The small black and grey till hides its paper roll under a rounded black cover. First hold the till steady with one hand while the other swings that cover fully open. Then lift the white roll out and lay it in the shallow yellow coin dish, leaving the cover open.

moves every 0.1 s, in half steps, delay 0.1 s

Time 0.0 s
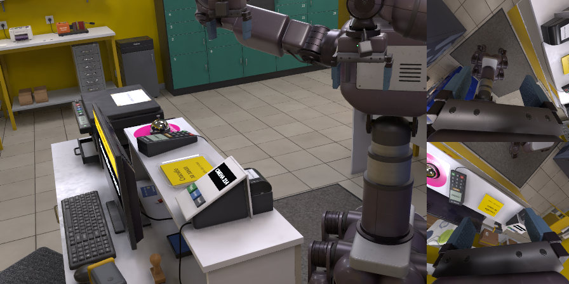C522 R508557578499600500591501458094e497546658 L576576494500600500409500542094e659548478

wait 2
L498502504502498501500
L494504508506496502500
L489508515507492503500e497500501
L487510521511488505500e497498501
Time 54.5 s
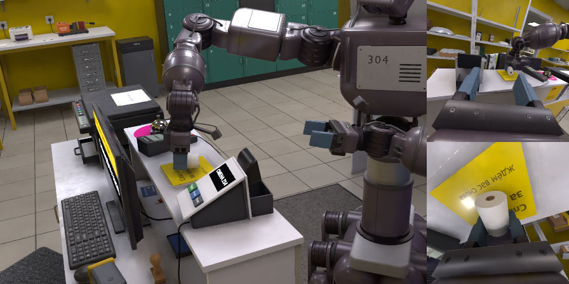C522 R464638549486599500502500400039e484558626 L552611521402480498498499600066e677627487

R500508500
R500506500
R500506500
R500506500
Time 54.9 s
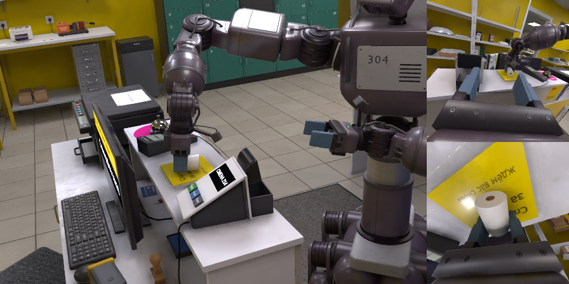C522 R464640549486599500502500400039e484559626 L552611521402480498498499600066e677627487

R500506500
R500506500
R500506500
R500508500
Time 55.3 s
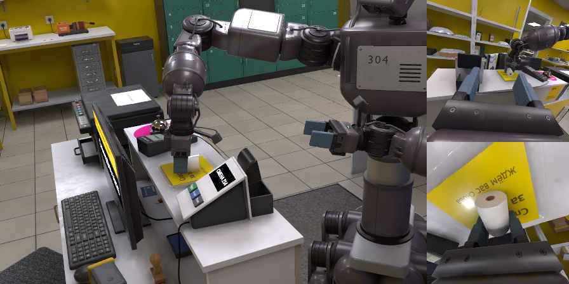C522 R464641549486599500502500400039e484559626 L552610521402479498498499600066e677627487

R500500500
hold
hold
hold
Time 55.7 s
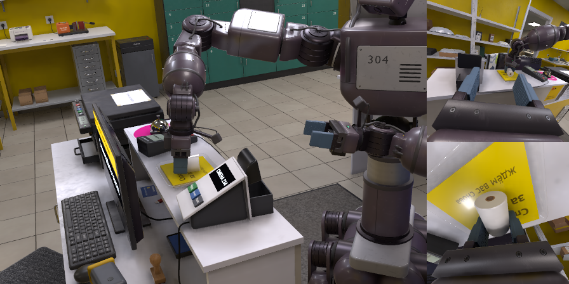C522 R464641549486599500502500400039e484559626 L552611520402480498498499600066e677628487

hold
hold
R500500500500500500525
hold
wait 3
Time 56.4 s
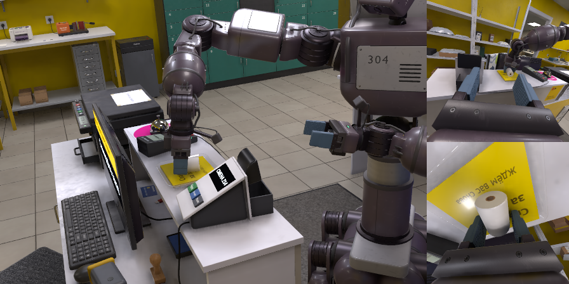C522 R464641549486599500502500400057e484559626 L552610521402479498498499600066e677627487

hold
R500494500
R500480500
R500462500
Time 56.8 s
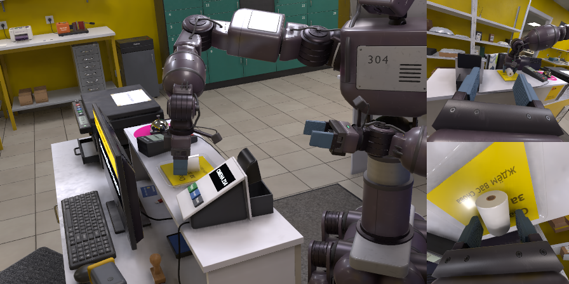C522 R464640549486599500502500400064e484559626 L552611521402480498498499600066e677627487

R502446501
R509434504
R529424508
R550420514
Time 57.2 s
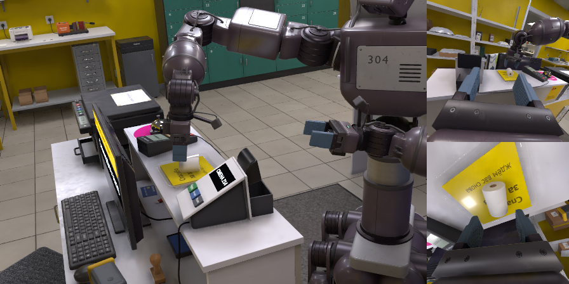C522 R466628549486599500502500400064e485555629 L552611521402479498499499600066e677627487

R567418517
R570422518
R563436515
R547452511
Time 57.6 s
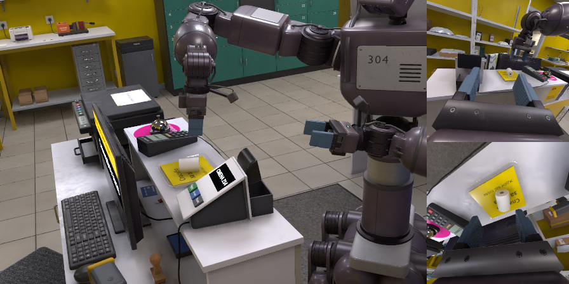C522 R479612553486599499502500400064e488550636 L552610521402479498499500600066e677627487

R524476506
hold
hold
hold
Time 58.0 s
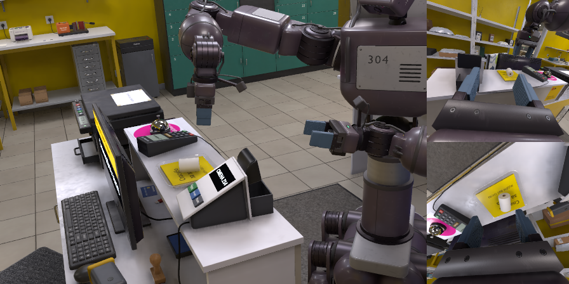C522 R484607554486599500502500400064e489548639 L552611521402479498499499600066e677628487

R502500501
hold
hold
hold
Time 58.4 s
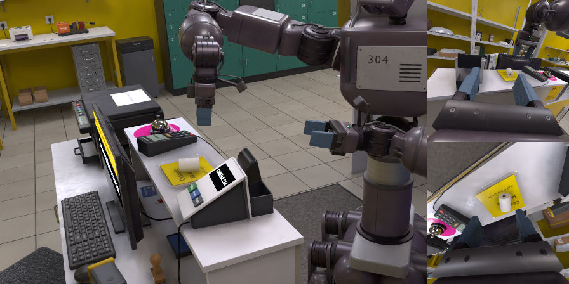C522 R484607554487599500502500400064e489548639 L552610521402479498498499600066e677627487

hold
hold
hold
hold
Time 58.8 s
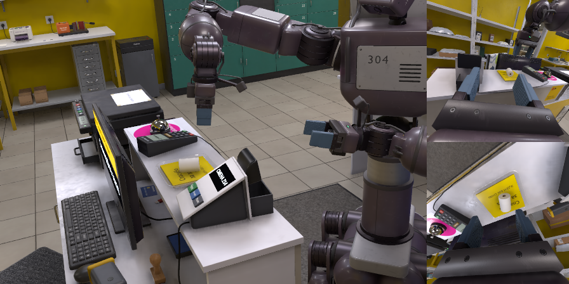C522 R484607554487599500502500400064e489548639 L552610521402479498498499600066e677627487

hold
hold
hold
hold
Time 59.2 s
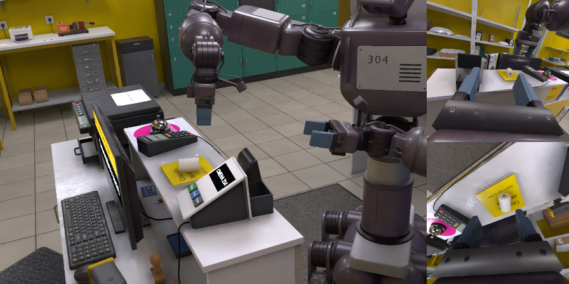C522 R484607554487599500502500400064e489548639 L552611521402480498498499600066e677627487

done
